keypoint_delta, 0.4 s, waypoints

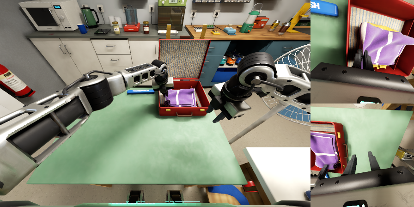R 226 335 234, 0 100 10, 28 9 -96, 34. L 65 444 465, 24 96 17, 97 -22 -9, 7. Base. Head 0 49. Camera 527, 0 75 66, 100 0 0

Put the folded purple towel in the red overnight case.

R500500500 L500500500522495498478505502 B500500500
